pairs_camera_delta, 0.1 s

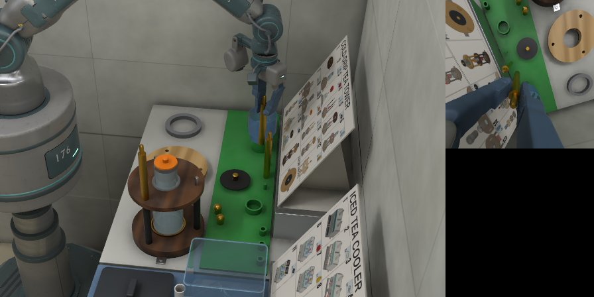R 103 -108 1727, -2 78 63, -73 -44 52, 16. Base. Camera 1213, 2 -78 -63

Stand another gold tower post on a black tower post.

position x=-30 y=-19 z=-40 rotation rx=-0.1 ry=+0.3 rz=+0.5 grip=-8 | base forward=+0 left=+0 turn_left=+0.0
